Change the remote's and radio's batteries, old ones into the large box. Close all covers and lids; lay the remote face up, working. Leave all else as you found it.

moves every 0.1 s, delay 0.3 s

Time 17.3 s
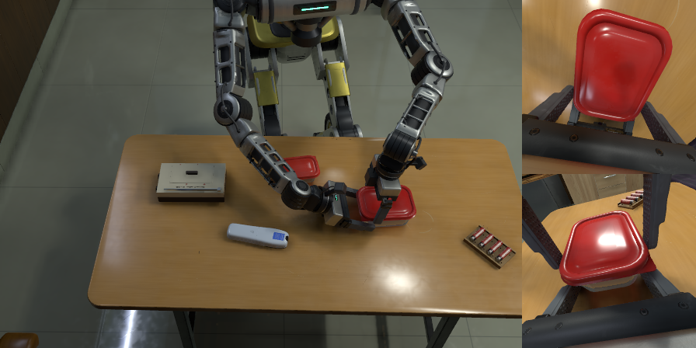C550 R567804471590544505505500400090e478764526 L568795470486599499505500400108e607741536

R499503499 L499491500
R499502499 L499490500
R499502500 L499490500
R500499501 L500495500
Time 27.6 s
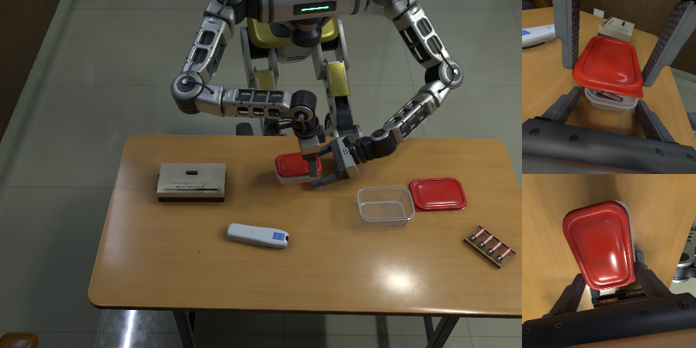C550 R530790500513599502486500599077e454741519 L529804505409540487486500599089e627769564

R515515456499501500500e532499494 L535499505500503498500
R513521458e533500496 L539496507500507496500
R511526465 L544490511500518488500
R509528473 L548483514498530480500e513463479
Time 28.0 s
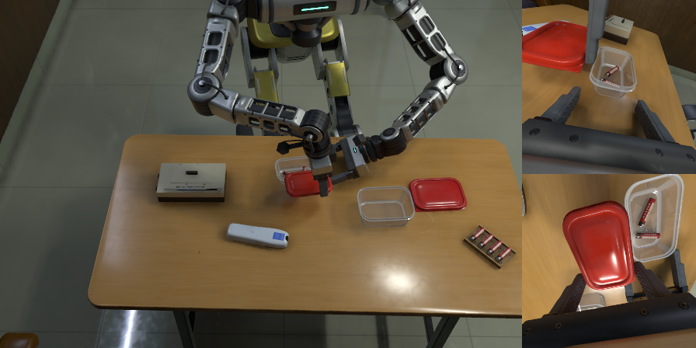C550 R536792484513599503486499599077e463740516 L537804506410541488487500599089e631768567

R505522484 L550478515495537476500e507458473
R502516493 L552475515492539474500
R501510498 L553472513489539475500
R500507500 L553470511486540477500
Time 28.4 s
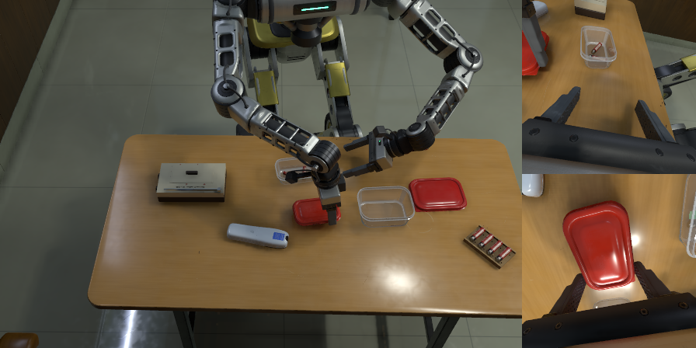C550 R540803470513599502487499599077e479742516 L560797512425563519526502596089e639753563

L552468508482540479500
L550468506478541482500
L547469504475542485500
L542471502474541489500
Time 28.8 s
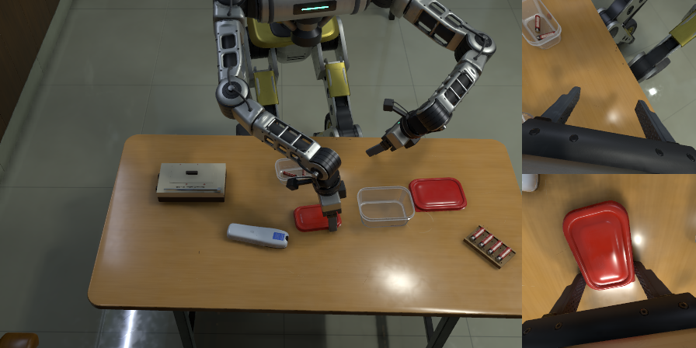C550 R540806469513599502487500599077e480743516 L579786517463586535571502571089e640741558

L531477500478534493500e519482525
R500500500500500500515 L520486499484525496500
L510494500492513498500
L503498500
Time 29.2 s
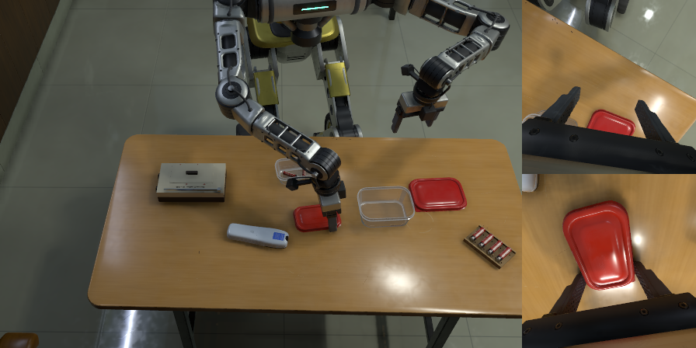C550 R540806469513599502487500599077e480743516 L599773519497599511598501517089e647730564

L500499500500501500500
L500500500500500500500
hold
hold
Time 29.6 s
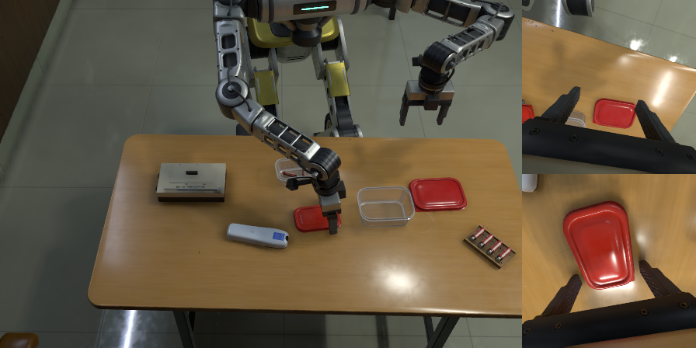C550 R540806469513599502487500599092e480743516 L602770519500600500600500500089e651727570

R499493500
R496486501500503499500
R484483503500511499500
R472484505500521499500
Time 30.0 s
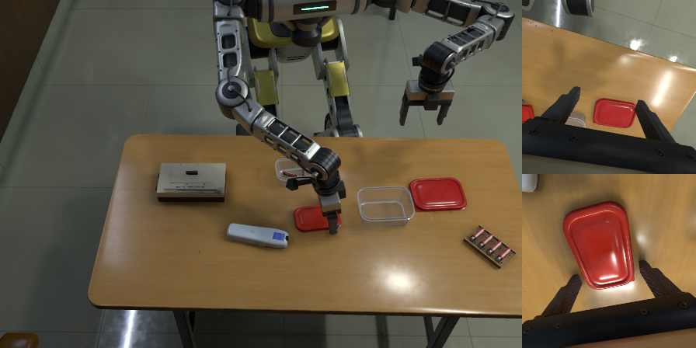C550 R540805469513599502487500599092e479743516 L602770519500600500600500500089e651727570

R462486507499534497500
R457488509499544496500
R452489509499548496500e445498515
R449489510499549497500
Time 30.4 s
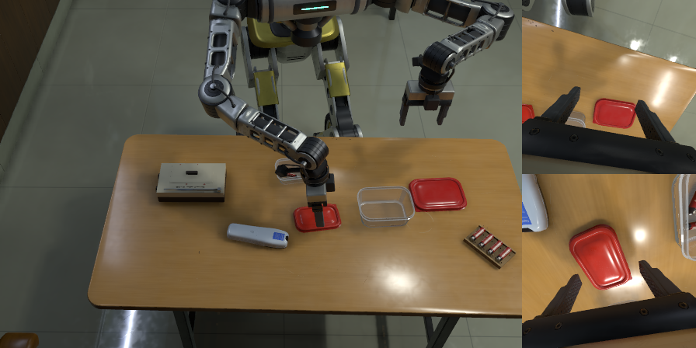C550 R532799471515599498510501599092e469742516 L602770519500600500600500500089e651727570

R447488510499548497500
R447488510498546498500
R447490511498544499500
R446490511497543499500
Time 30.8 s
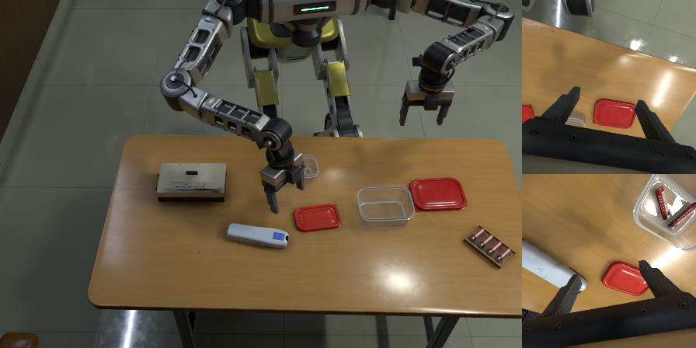C550 R507793475513598482579501561092e440741525 L602770519500600500600500500089e651728570

R445490511497542499500
R445490511497542500500e473488524
R445490512498542501500
R445490512498541501500
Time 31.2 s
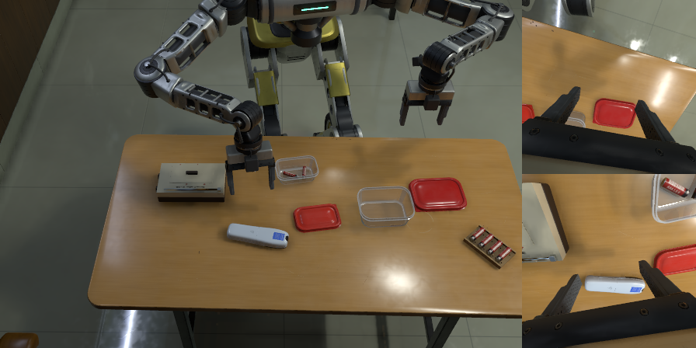C550 R486789479502596474600501508092e428739533 L602770519500600500600500500089e651728570

R445491513497541502500
R445492514497541502500
R445493515498541502500
R445493515499542503500
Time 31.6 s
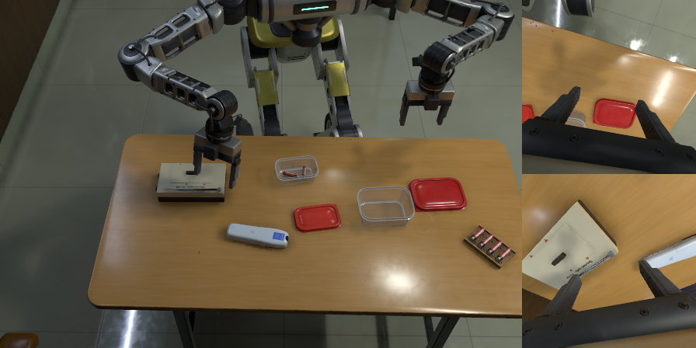C550 R462784485484595474585500448092e417735544 L602770519500600500600500500089e651727570

R445494515499543503500
R446495516499544504500
R446496517500546504500
R447498517501547504500
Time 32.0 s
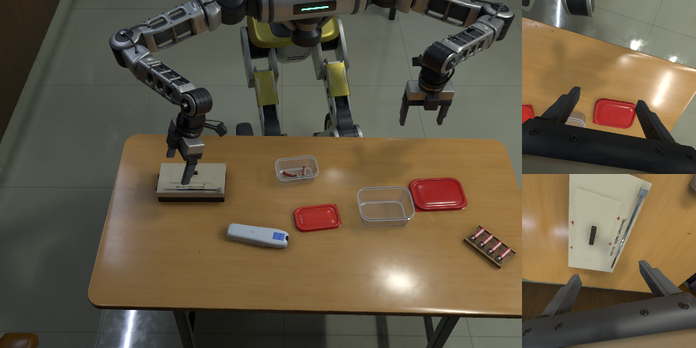C550 R435781492466593490530500405092e409730555 L602770519500600500600500500089e651727570

R450500517501548504500
R453502517502549504500
R457504516502550503500e502500494
R463507514503548503500e504500492
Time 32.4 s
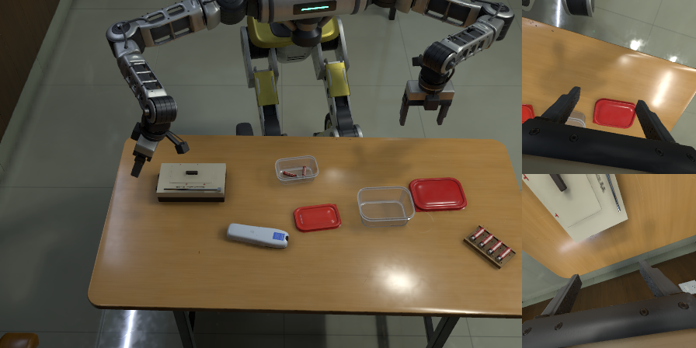C550 R414780498462592513468501405092e408729558 L602770519500600500600500500089e651727570

R473506510502538503500e505504489
R482505506502527502500e505504492
R491503503501514501500
hold
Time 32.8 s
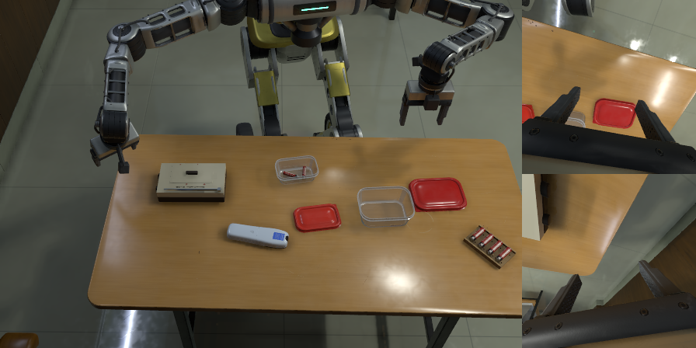C550 R397782505478589540413501451092e409729556 L602770519500600500600500500089e651728570

R500500500
hold
hold
B499500504
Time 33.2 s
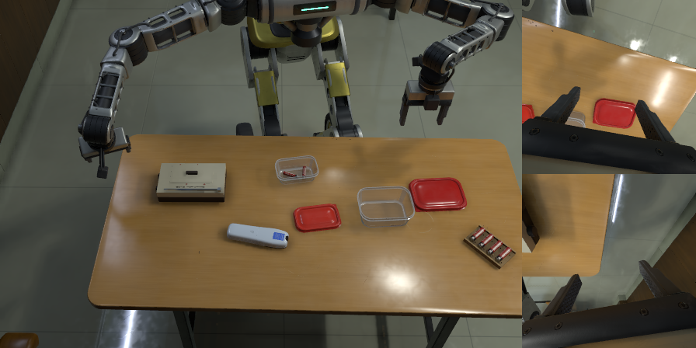C550 R394783506485588544405500467092e410730553 L602770519500600500600500500089e651728570

B498500510
B497500517
B496500524
R501500499 B495500531
B494500538
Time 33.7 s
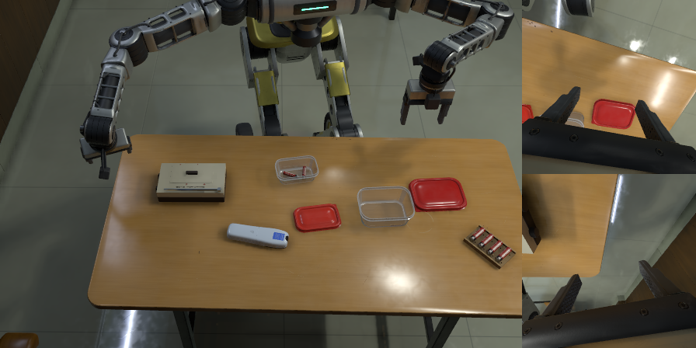C550 R395783505484588544406500466092e411730552 L603770520500600500600500502089e652728572

B493500544
B491499550
L501500501 B490499555
B490499561
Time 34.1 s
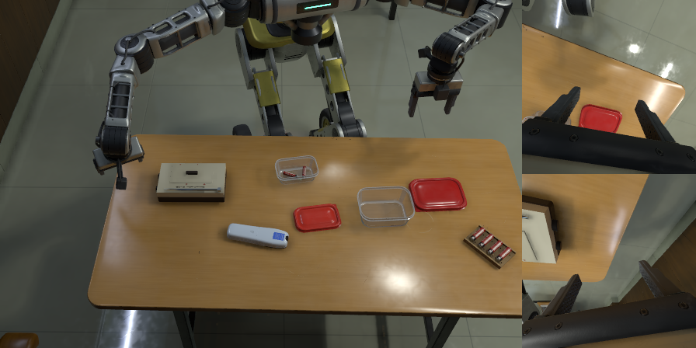C550 R405783495480588542410500457092e416731543 L611770529500600500599500511089e654728585

R501500499 B489500565
B488500569
B488499573
B488499577
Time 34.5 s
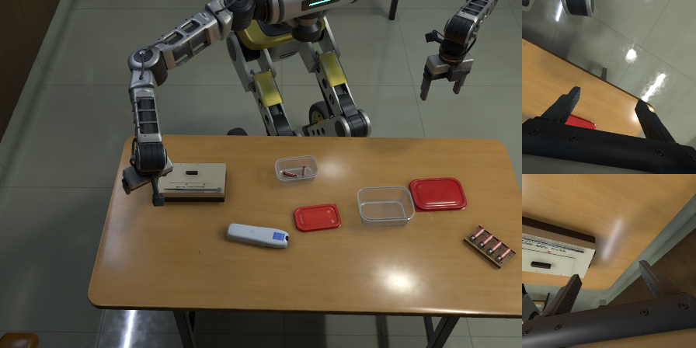C550 R424783480473588538418500443092e427731530 L622770548500600500596500527089e655728611

B487499579
B486499581
R500500500 B486499582
B486499583
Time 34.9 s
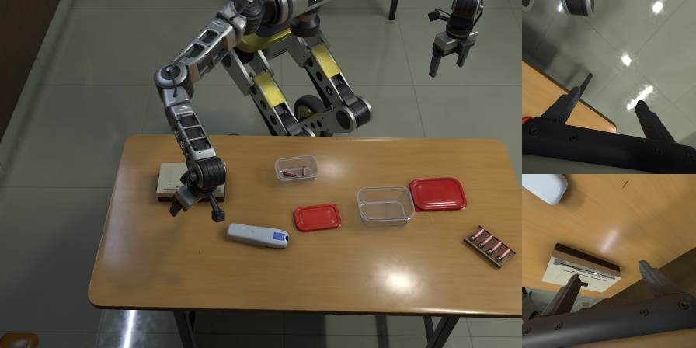C550 R459783463465588531435500424092e452731511 L632770579500600500586500550089e648728653

B486499584
B486499583
B486499582
R500500500 B486499580
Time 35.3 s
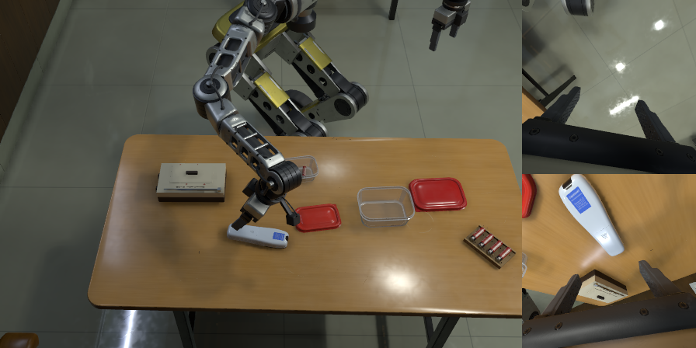C550 R496783456458588521456500410092e477731500 L635770612500600500571500570089e631728687

B487499578
B488499575
B488499572
B488499568
